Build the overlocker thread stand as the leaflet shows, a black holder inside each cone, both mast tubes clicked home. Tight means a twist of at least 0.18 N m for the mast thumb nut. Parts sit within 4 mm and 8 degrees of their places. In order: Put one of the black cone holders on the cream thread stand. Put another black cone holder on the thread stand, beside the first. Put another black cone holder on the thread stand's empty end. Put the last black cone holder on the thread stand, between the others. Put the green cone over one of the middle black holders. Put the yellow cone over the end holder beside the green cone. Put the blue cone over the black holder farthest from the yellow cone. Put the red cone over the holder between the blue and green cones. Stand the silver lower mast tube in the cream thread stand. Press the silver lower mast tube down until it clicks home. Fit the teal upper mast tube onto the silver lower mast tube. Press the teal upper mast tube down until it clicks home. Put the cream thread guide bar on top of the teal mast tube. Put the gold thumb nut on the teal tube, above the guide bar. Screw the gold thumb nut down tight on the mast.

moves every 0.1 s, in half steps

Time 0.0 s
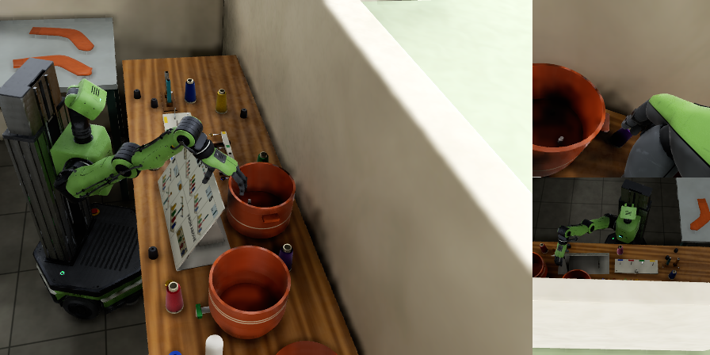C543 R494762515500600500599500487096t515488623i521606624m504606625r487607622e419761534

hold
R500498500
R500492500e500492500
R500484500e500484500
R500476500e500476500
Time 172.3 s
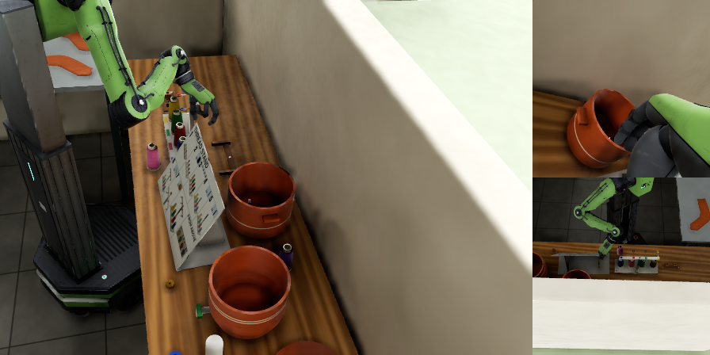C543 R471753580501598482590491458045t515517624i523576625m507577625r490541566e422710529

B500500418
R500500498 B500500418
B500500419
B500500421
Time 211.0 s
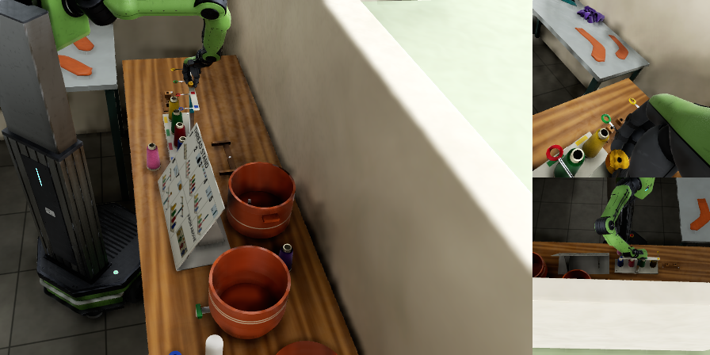C543 R455758646495600500445497584017t509532623i524563625m508564625r490542556e477651588

R505500505499520506500
Rt517536482m498482491
hold
R503500503500502500500
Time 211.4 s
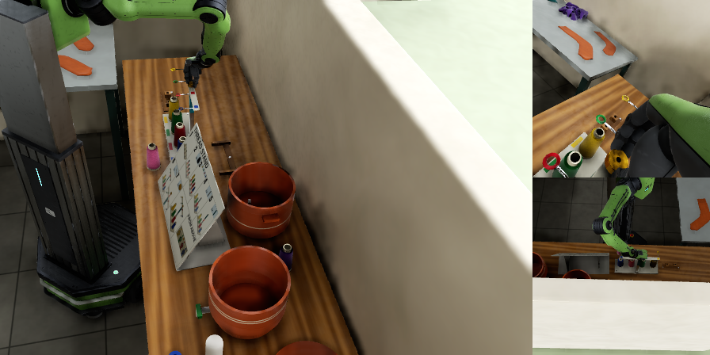C543 R455758646492600500452496588017t510532623i524563625m508564625r490543556e477652586

Rt514529489i497486495m498486494
R500498502500502502500t505510498i499495499m499495499
R500498502501502504500t500499500i500501500m500501500
R498498502501500504500t500498500i500502500m500502500
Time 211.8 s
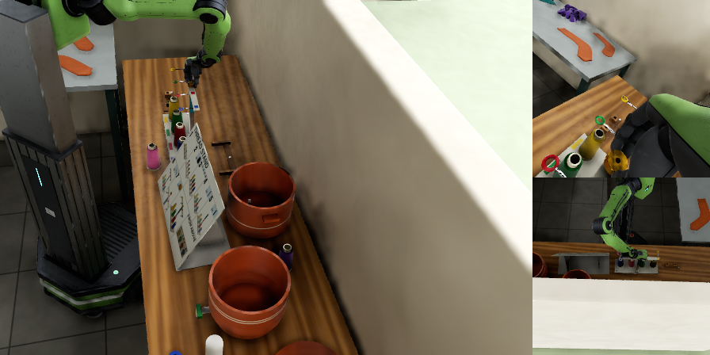C543 R455758646490600500453495588021t509529624i524565625m508565625r490543556e477652585

R498498500500496502500t500498500i500503500m500503500
R498498498500486498500t501498500i500504500m500504500
R495498497501476494500t503492500i500507500m500506500r500498504
R496500499502472491500t505492500i500505500m499504500r500497506
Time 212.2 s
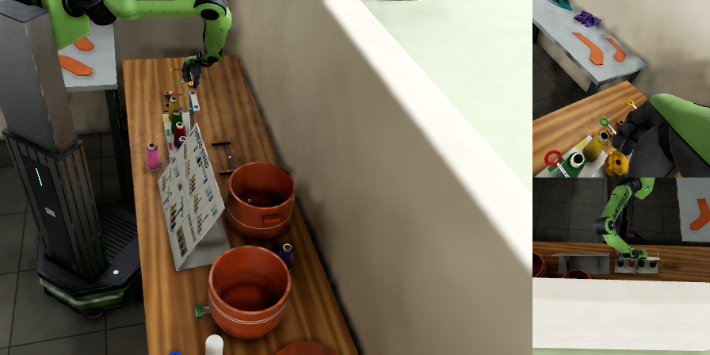C543 R455758646492600500444496583029t510525624i524569625m508570625r490542557e477650588

R498500498502470491500t504495500r500498507
R498500498502468491500t503499500m499501500r500499506
R498500500502468491500i499500500
R498500500501470494500r500500502
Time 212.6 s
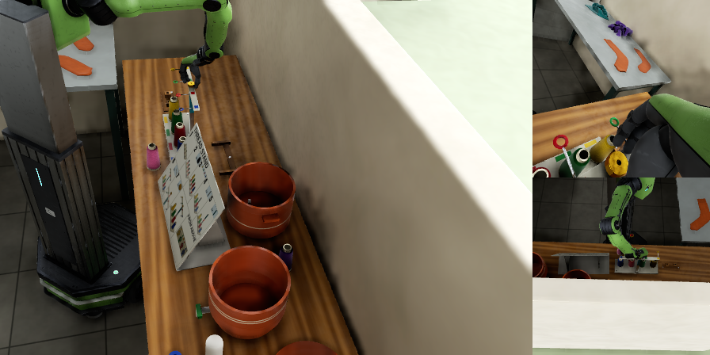C543 R455758646500600500424499565037t515521624i524572625m506572625r490540565e477647596

R498500500499470494500
R500500500499468496500
R500500500499468496500
R500500500500468498500
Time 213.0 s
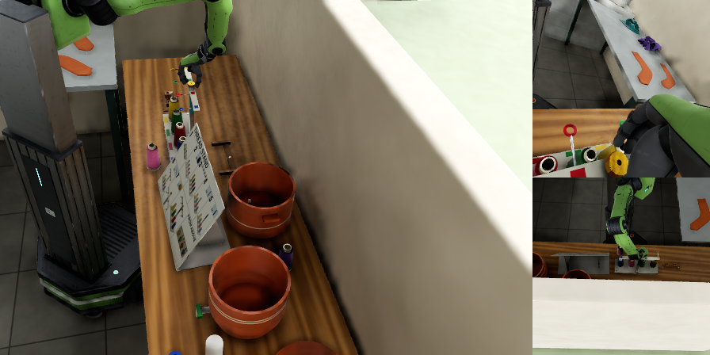C543 R455758646503600500411503545037t515521624i523572625m506572625r490540566e476645605

R500500500500470498500
R500500500500470500500
R500500500498468500500
R500500500498468502500
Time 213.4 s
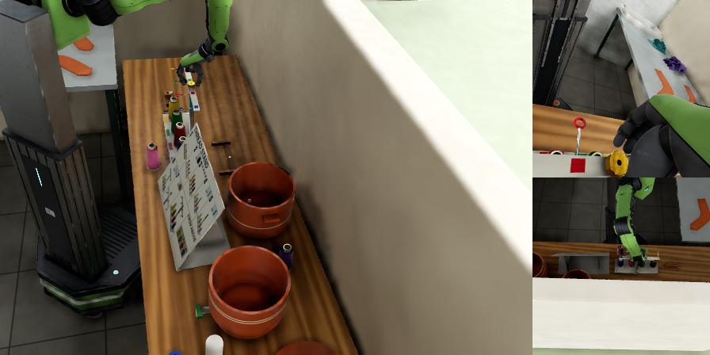C543 R455758645503600500403503525037t515521624i523572625m506572625r490540566e474643614

R500500500501470504500t500503500i500496500m500496500
R502500500503470503500t500504500m500495500
R502502500507472503500i500496500m500495500
R500502500505482503500t500503500i500496500m500495500
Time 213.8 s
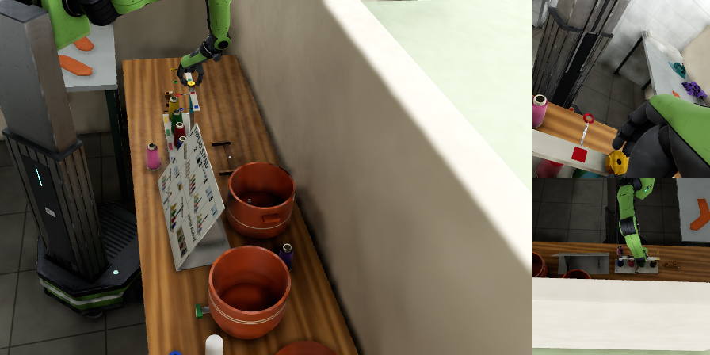C543 R455758646500600504400500501028t515524624i523568625m506567625r490540566e472643621

R500502498502494502500t500503500i500496500m500495500
R500502500t500503500i500496500m500495500
R500502500500502498500t500503500i500496500m500499500
R500500502495514497500t500498500i500495500m500501500
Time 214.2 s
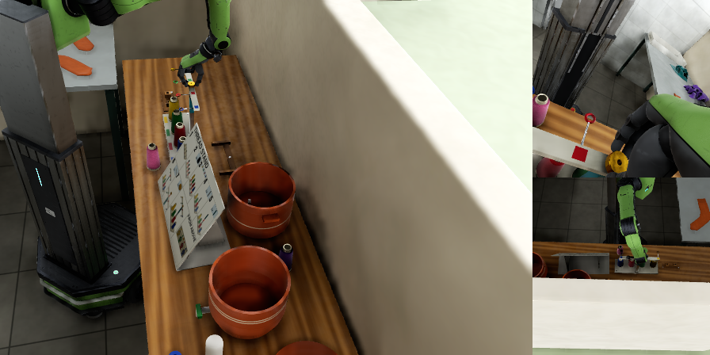C543 R455758646500600504400500501023t515526624i524563626m506564626r490540566e472644621

R498500502493526495500t500506499i500497499m500496499
R498500502495530495500t502520494i499492497m499489496r500501498
R500500502499532494500t503523493i498491496m499489495r500500497
R500500502501532496500t503525492i498489497m499488495r500500497
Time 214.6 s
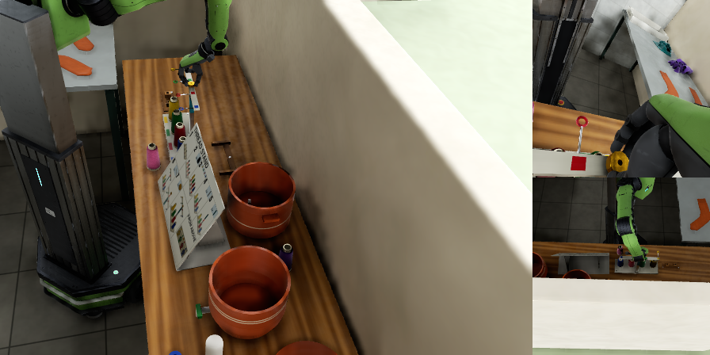C543 R455758646504600500403504524019t514528624i524561625m506563625r490540563e473643616

R500500502503532497500t504528490i498488496m500486494r500500497
R501500504502532500500t506531488i498487495m499484493r500500497
R503498505502532500500t508534485i497486494m499482491r500500497
R503498505502532500500t510536484m499481491r500501497
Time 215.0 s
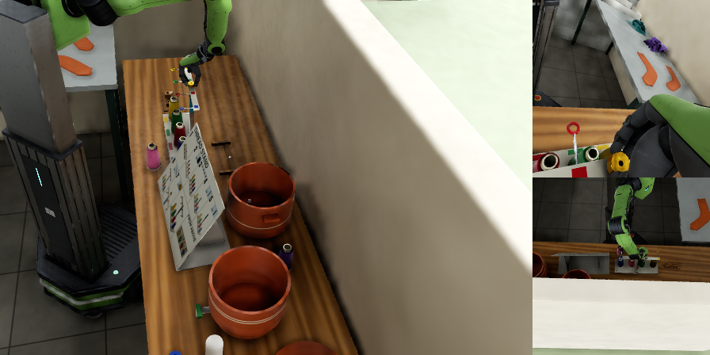C543 R454758645505600500410504544018t511529623i524559624m506563625r490540560e475644607

R505500505502532502500r500501497
R506500507500532502500m498479490
R506498507500534502500t512535484r500501498
R508498506501534504500
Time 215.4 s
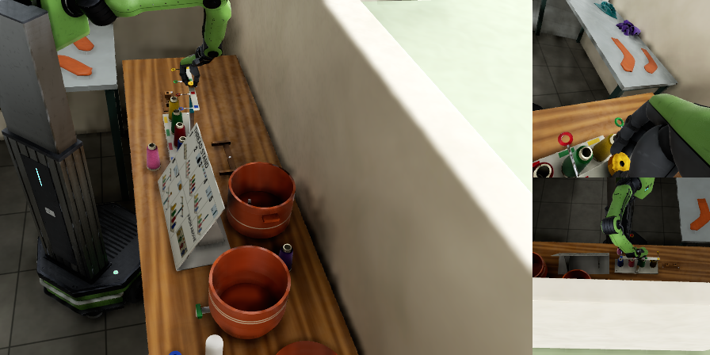C543 R454758645502600500425502566017t509530623i523558624m508564626r490542557e476646598

R510500508501534506500t515535484r500501499
R510500508501534506500
R512500508500534508500
R512500508498534509500t516535484m497477489
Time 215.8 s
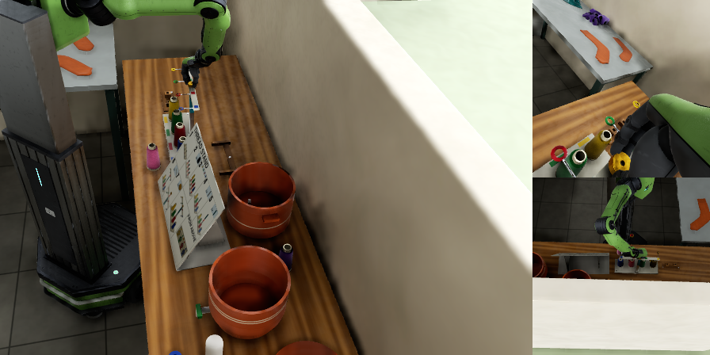C543 R454758645496600500440498580017t509530623i523558624m508565626r490543556e477650590

R514500509498532509500
R512500508499522506500
Rt517534484i497485494m506484492
hold
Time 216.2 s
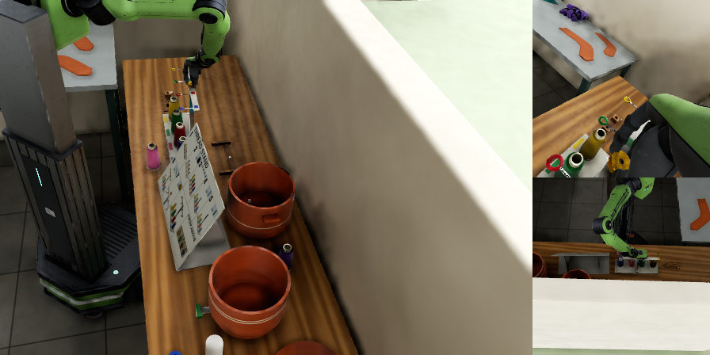C543 R455758645491600500452496588015t510531623i525560625m500561625r490543556e477652586

Ri496484493m505483491
Rt512526490i496487495m502485493
R505500505500502500500t504509498i498495499m500495498
R503498503498502502500t499500500i499500500m499500500
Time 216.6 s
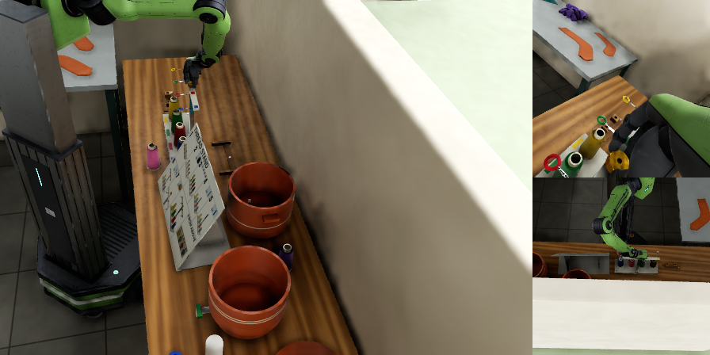C543 R455758646491600500452496588017t511530623i526561625m504563625r490543556e477652586

R501498504499500504500t499498500i499501500m499502500
R500498502500496502500t500498500i499503500m499503500
R500498500502488498500t501497499i500503499m498504499
R498496498503482497500t502497500i499505499m500504500r500499503
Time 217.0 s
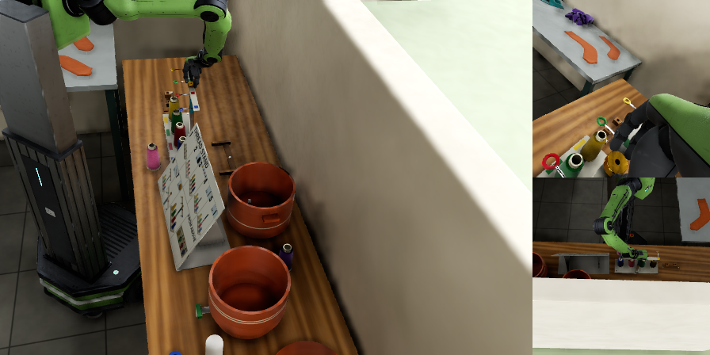C543 R455758646491600500447495585025t511526623i526565625m502567625r490543556e477651587

R500482500502478508500t503489501i499513500m502512500r500499505
R501464506500478518500t503484501i499518500m503517500r500499505
R504450526498484511500r500499506
R502440545498490500500i499507500m502507500r500499505
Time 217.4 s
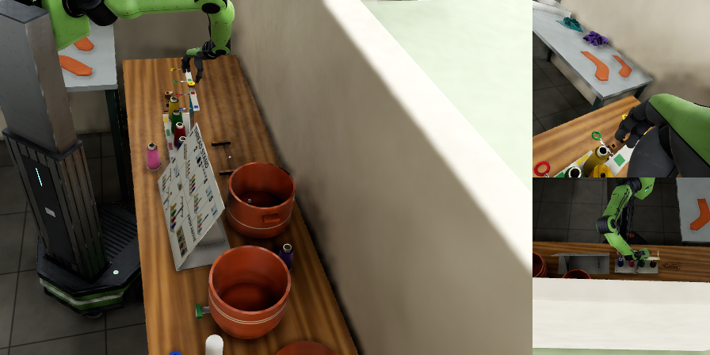C543 R456749650484599498436491577057t514511624i525583625m505583625r490541563e476647591

R499432549499492496500t501497500
R496428546501492496500
R497426540501492496500r500500501
R496426536502494498500
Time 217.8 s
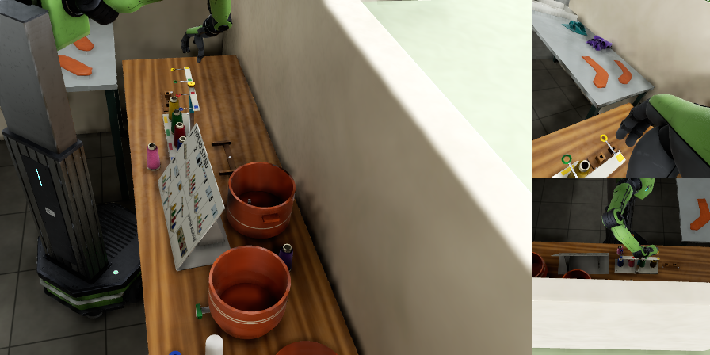C543 R455733660487599497431493573060t515509624i524584625m506584625r490540566e473634599

R495430534501498496500
R494442528
R496464517
R497488505
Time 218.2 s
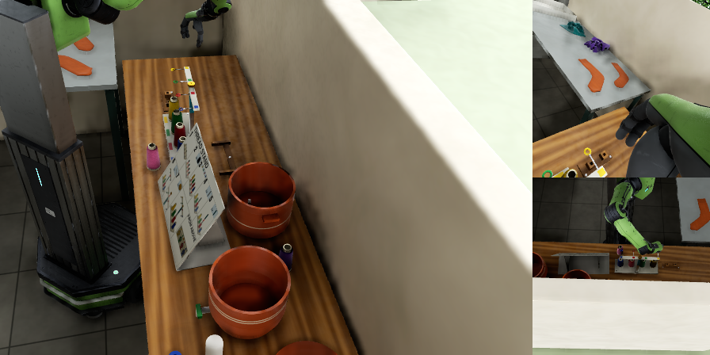C543 R454723665489599497431495572060t515509624i524584625m506584625r490540566e469626600

R500498500500500500500
R502502500
hold
hold
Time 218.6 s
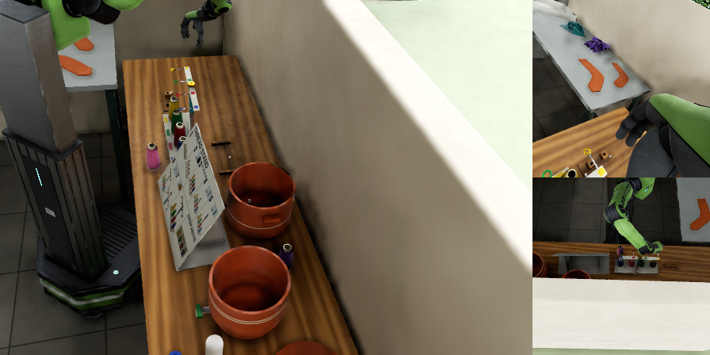C543 R454723664489599497431495572060t515509624i524584625m506584625r490540566e469626600

hold
hold
hold
hold
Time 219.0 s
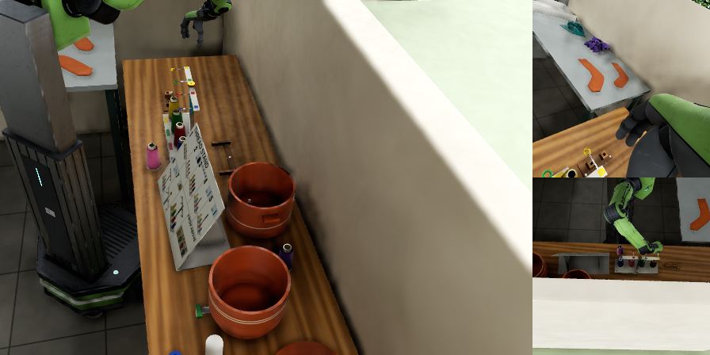C543 R454723664489599497431495572060t515509624i524584625m506584625r490540566e469626600

hold
hold
hold
hold
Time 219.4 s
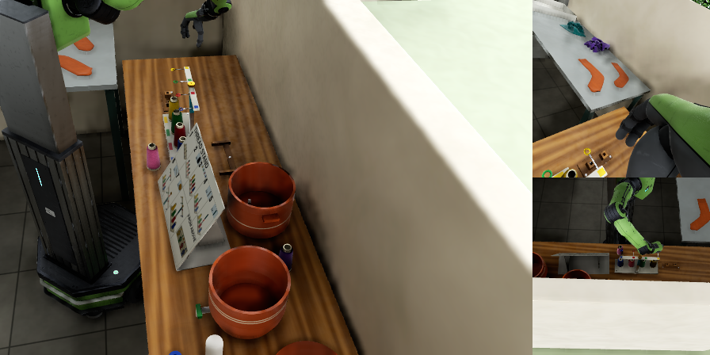C543 R454723665489599497431495572060t515509624i524584625m506584625r490540566e469626600

done
